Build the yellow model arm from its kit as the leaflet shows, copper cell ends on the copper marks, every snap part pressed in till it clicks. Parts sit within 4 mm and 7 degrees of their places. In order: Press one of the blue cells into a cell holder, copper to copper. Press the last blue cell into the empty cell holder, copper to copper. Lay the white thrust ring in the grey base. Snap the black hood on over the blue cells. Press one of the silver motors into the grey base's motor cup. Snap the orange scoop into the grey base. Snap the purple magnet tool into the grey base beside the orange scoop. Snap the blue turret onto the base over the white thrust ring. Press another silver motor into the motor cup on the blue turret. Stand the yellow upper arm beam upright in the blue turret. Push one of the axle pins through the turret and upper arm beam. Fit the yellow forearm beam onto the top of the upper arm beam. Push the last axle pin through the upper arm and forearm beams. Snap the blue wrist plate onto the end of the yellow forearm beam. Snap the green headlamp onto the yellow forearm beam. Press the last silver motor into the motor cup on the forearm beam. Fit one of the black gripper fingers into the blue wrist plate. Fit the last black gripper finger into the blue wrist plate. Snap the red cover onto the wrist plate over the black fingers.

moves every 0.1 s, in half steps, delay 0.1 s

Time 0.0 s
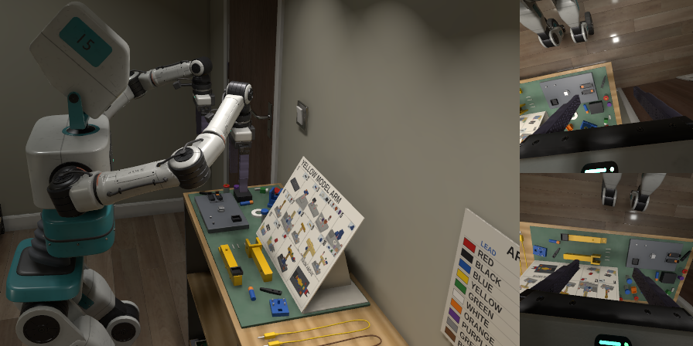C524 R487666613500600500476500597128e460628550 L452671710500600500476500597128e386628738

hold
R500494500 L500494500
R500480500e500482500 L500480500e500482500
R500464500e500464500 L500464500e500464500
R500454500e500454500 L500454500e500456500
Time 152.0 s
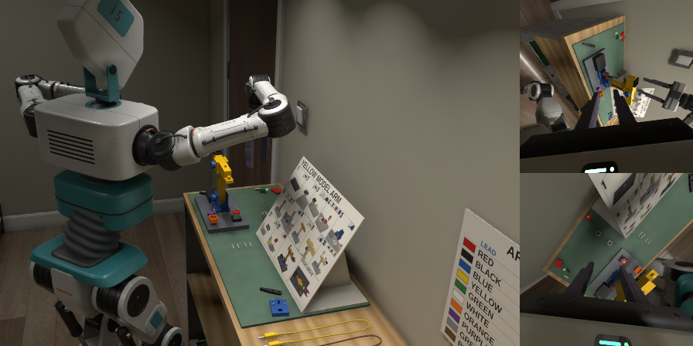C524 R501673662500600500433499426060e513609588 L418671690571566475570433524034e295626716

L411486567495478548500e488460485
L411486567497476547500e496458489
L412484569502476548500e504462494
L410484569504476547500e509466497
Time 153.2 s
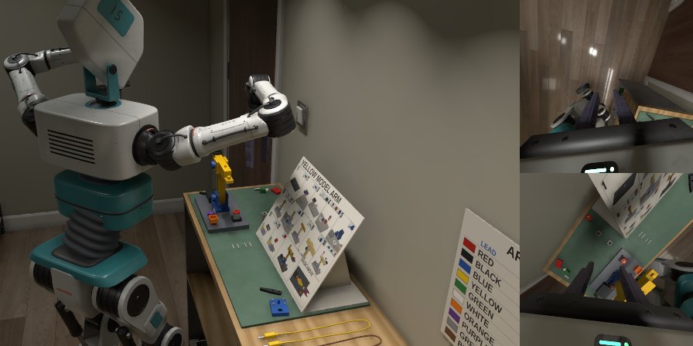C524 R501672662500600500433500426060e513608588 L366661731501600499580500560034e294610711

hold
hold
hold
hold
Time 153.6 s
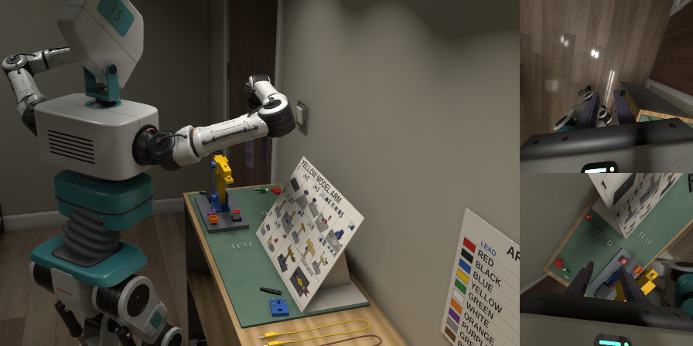C524 R501673662500600499433500426060e513608588 L364661732500600500580500560034e294610711

hold
B500500495
B500500485
B500500473
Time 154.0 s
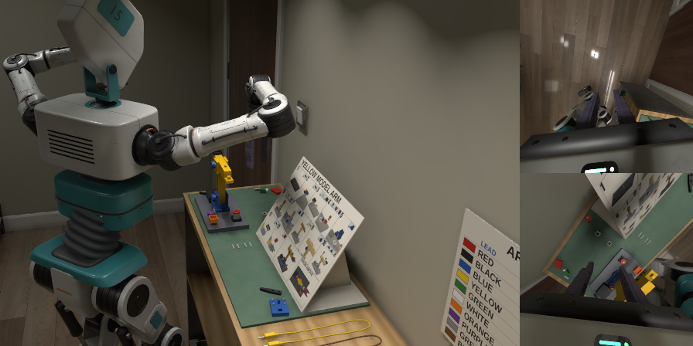C524 R502672659500600499432500427060e513608585 L366661733500600500581500559034e296610713

L502500499 B500500463
B500500453
R501500497 L502500499 B500500444
B500500437
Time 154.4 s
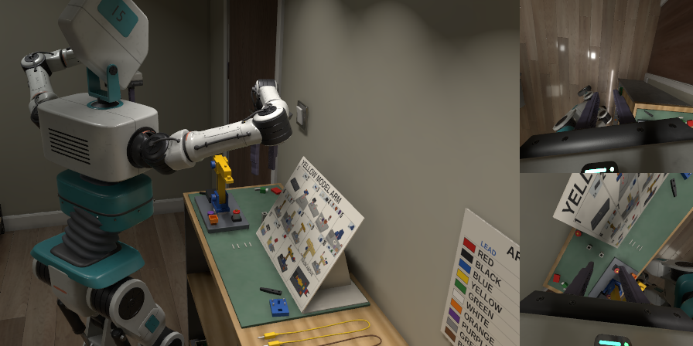C524 R508673642500600500422500437060e508608567 L384661733500600500588500547034e311610724

L502500499 B500500431
B500500427
B500500425
B500500424
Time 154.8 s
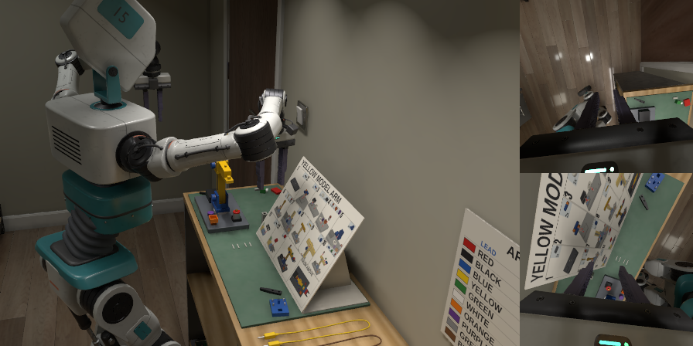C524 R512673613500600500410500456060e496609540 L411661730500600500597500526034e339610736

B500500424
B500500427
B500500432
B500500438
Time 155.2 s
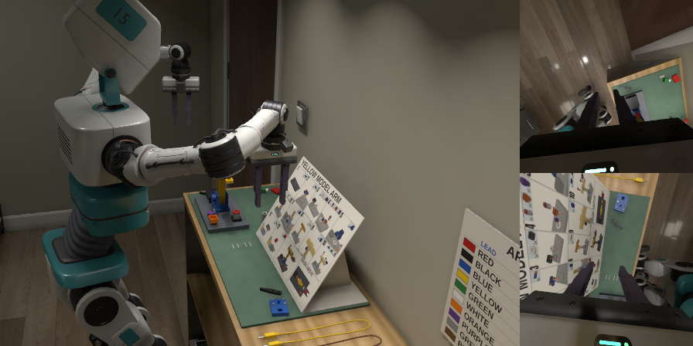C524 R510673583500600500403500477060e477609516 L438661720500600500600500504034e368610743

B500500445
B500500453
B500500463
R501500502 L498500501 B500500474
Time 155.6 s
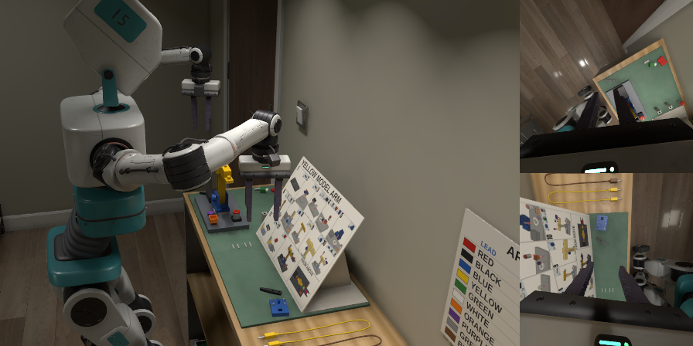C524 R504673564500600500400500492060e462609503 L453661710500600500599500489034e388610743

B500500485
R501500504 L499500503
R501500502 L499500503
hold
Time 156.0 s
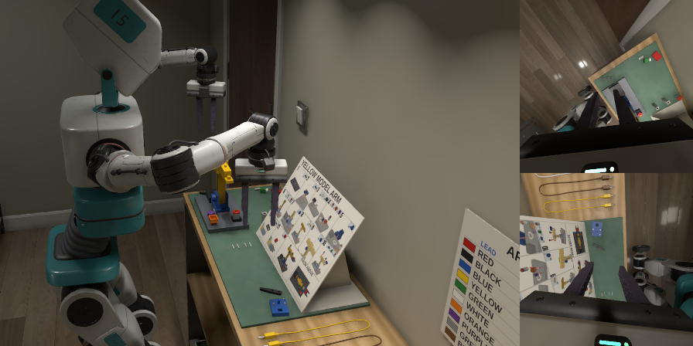C524 R503673562500600500400500494060e460608501 L456661708500600500599500486034e391610743

hold
hold
R508518487
R517538469500498500500
R528558452500496500500
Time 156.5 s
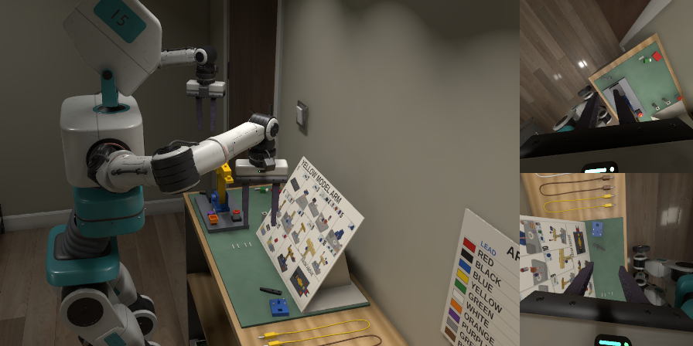C524 R504675560499600500400499494060e459611499 L455661709500600500599500486034e391610743

R535572443e494550477
R538580438500498500500e493548479
R537582441501496497500e492540484
R534582446499496498500e495542487
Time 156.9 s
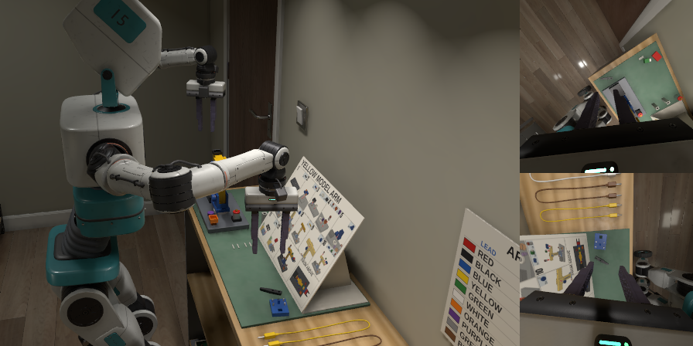C524 R511689549499600500400499492060e458618496 L456661708500600500599500486034e391610743

R529582450499496498500e500532494
R523578462
R516568478499498498500
R507550489
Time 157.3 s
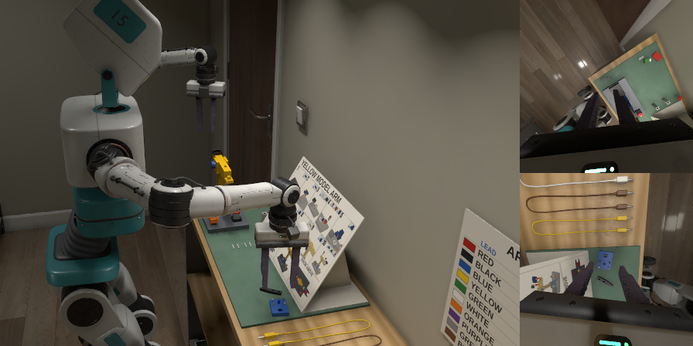C524 R517709537499600500401499489060e458626495 L456661708500600500599500486034e391610743

R501530496
R499514498
R500504500
hold
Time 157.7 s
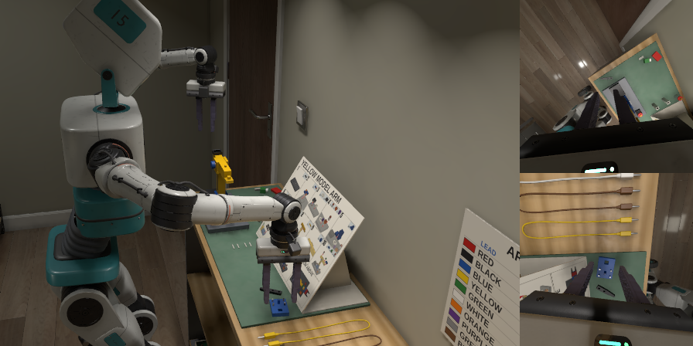C524 R518715536500600500401500489060e459627495 L456661708500600500599500486034e391610743

hold
hold
R501508502
R501518502502498499500
R500530500
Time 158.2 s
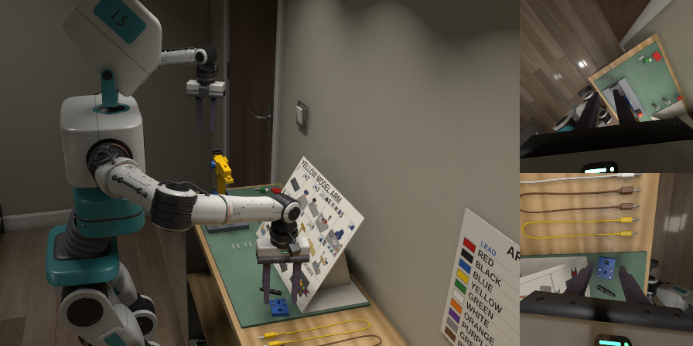C524 R518716537500600500401500489060e459628495 L455661708500600500599500486034e391610743

R500536500
R500528500
R500518500500500500472
hold
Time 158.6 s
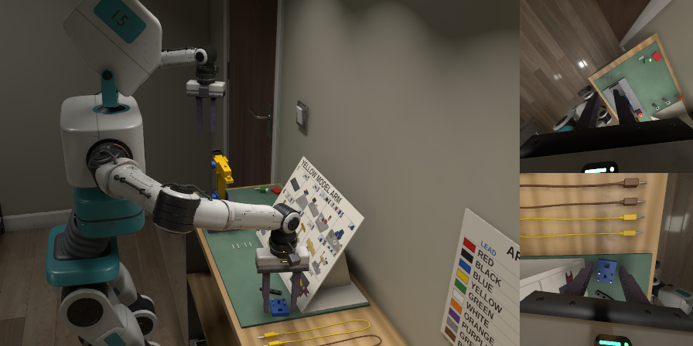C524 R518723537500600500401500488060e460629496 L456661708500600500599500486034e391610743

hold
hold
hold
hold
R500496500
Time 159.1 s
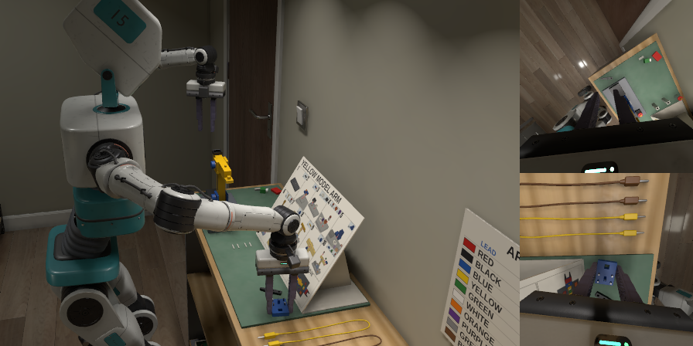C524 R518723537500600500401500488043e460629496 L456661708500600500599500486034e391610743

R499478503500494500500
R497460510500484500500
R491450524500466500500
R485448541500452500500
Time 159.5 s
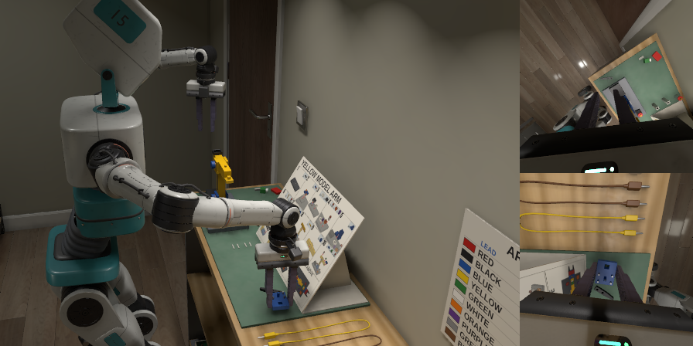C524 R517716539500600501403501474043e459628495 L456661708500600500599500486034e391610743

R480450551498444501500
R477454557498442501500
R478458558501442502500
R476460559501444502500
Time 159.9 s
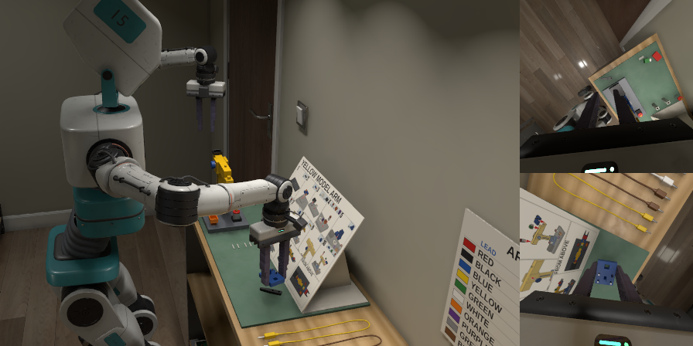C524 R513705551500600500424500436043e462625498 L456661709500600500599500486034e391610743

R476462559500444500500
R476462559500444500500
R477462561503444501500e519476525
R477464561503442501500e521472531
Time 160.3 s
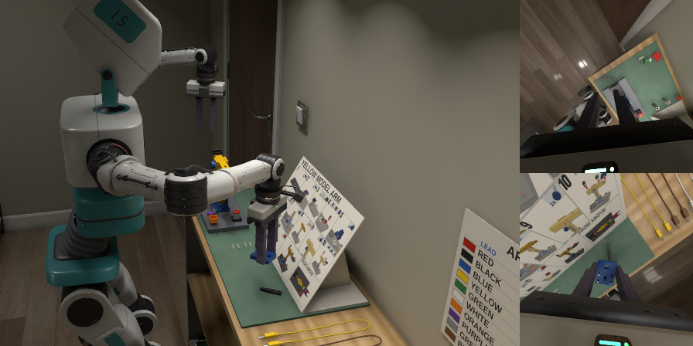C524 R507697565500600500458500409043e466620503 L456661708500600500599500486034e391610743

R477464561500442500500
R477464561500444500500
R475466562500444500500
R475466562500444500500
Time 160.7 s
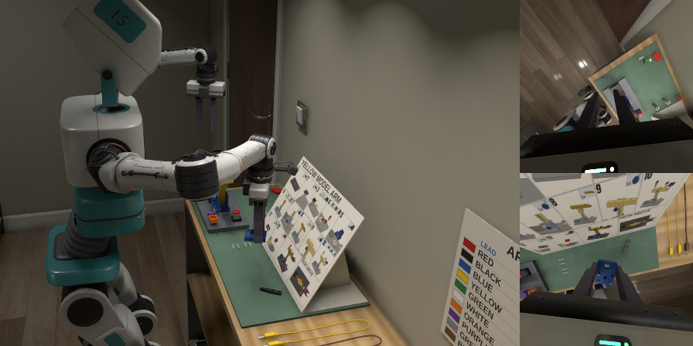C524 R503690577500600500496500400043e470616508 L456661709500600500599500486034e391610743

R475466562501444502500
R477466563501444502500
R477466563500444500500
R475468562502444499500e516478547
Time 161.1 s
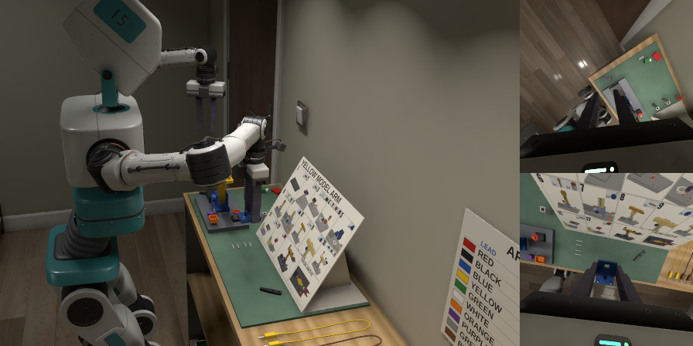C524 R497681592500600499544499410043e476611520 L456661708500600500599500486034e391610743

R475468562502442499500e514478546
R475468564501442502500e514478552
R475470564501444502500e515484556
R475470564500444500500
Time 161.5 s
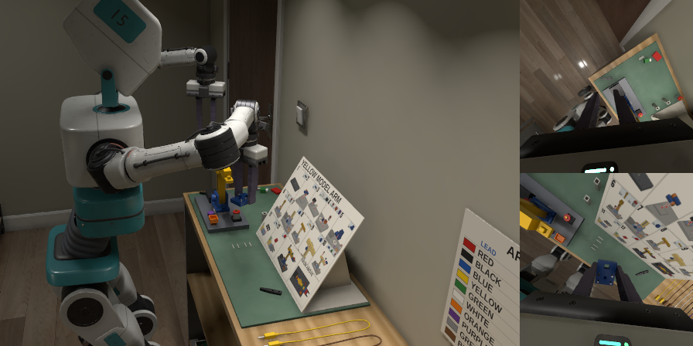C524 R492674606500600500578500438043e479606532 L456661709500600500599500486034e391610743

R475470564500444500500
R476472565502444499500
R474474564502444499500
R474474564500442500500
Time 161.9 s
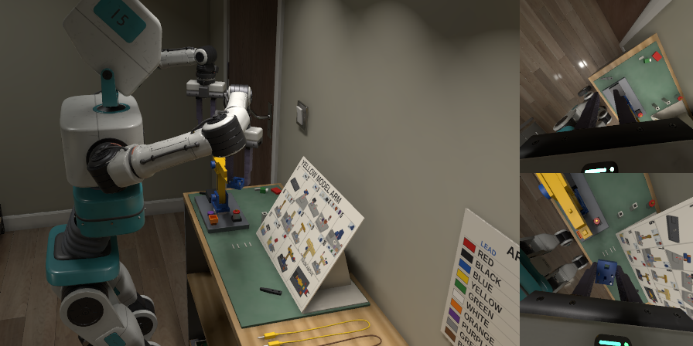C524 R486668621500600500597500477043e482604546 L456661709500600500599500486034e391610743

R474476566500442500500
R474482566500446500500
R479494556500452500500
R483506544502460499500
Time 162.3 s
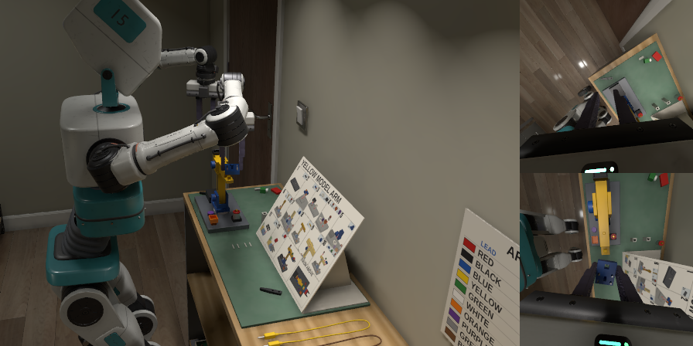C524 R481664635500600499598500518043e482604560 L455661709500600500599500486034e391610743

R490516525503476501500e500504519
R497522510502490499500
R500514500
hold
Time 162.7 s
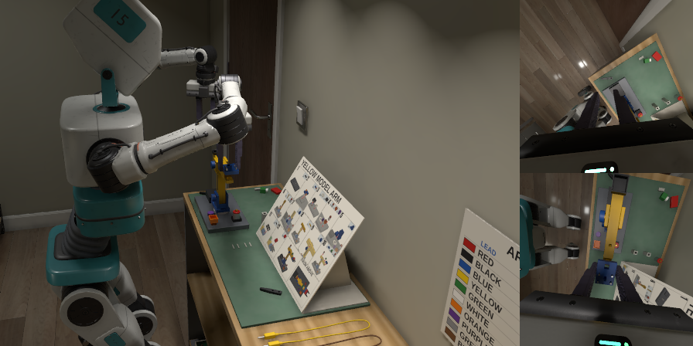C524 R480668638501600500596499530043e482605563 L456661708500600500599500486034e391610743

R500500500
hold
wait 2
R501502497501500502500
R503504497
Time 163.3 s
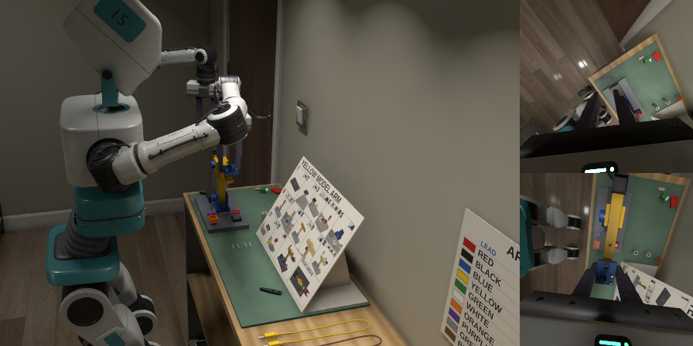C524 R480668638500600501596499529043e483605562 L456661708500600500599500486034e391610743

R503508497503500501500
R502510499
R500510500
R500510500
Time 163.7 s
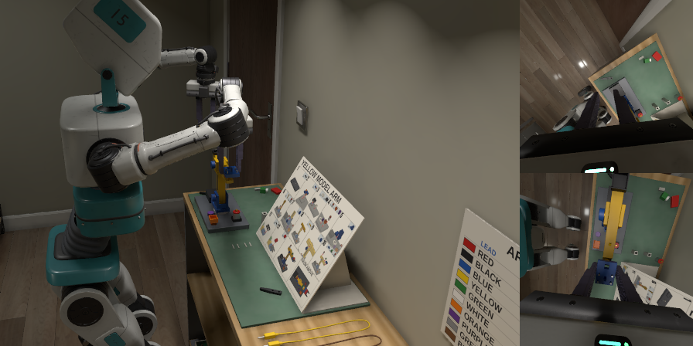C524 R480670637499600502596500529043e483606561 L456661708500600500599500486034e391610743

R500510500
R500508500
R500508500
R500510500
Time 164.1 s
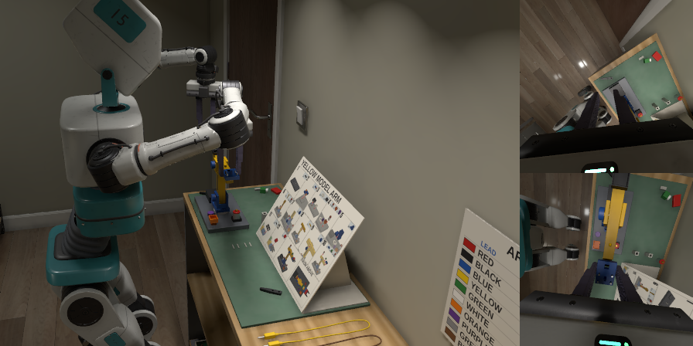C524 R480672637499600502596500529043e484607561 L456661708500600500599500486034e391610743

R500510500
R500510500
R500510500
R500510500
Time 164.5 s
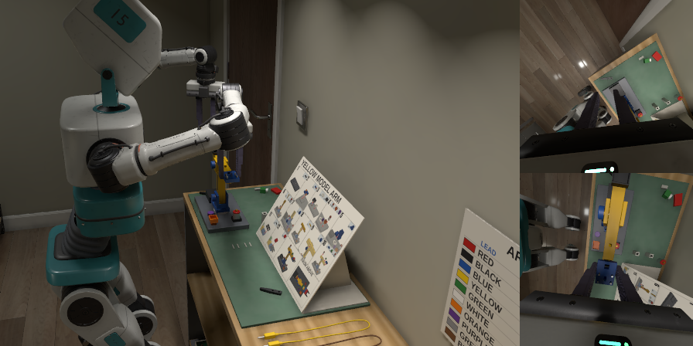C524 R480674637500600502596500529043e484608561 L456661708500600500599500486034e391610743

R500510500
R500510500
R500510500
R500510500
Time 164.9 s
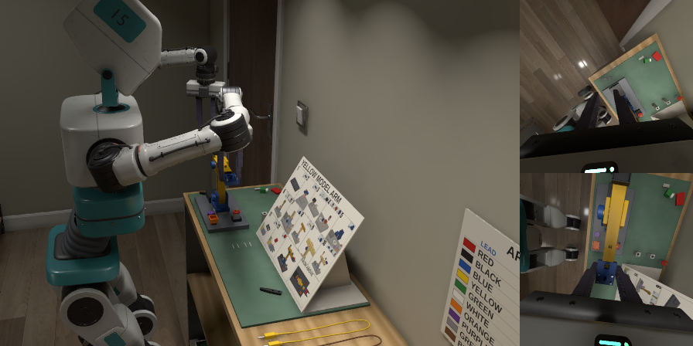C524 R480676637499600502596500529043e484609561 L456661708500600500599500486034e391610743

R500510500
R500510500
R501510502
hold
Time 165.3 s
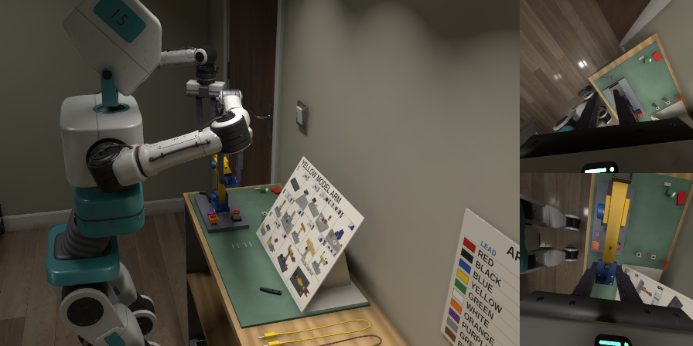C524 R480678637499600502596500529043e485610561 L455661708500600500599500486034e391610743

R499504503
R499498503
R499494503
R499494503
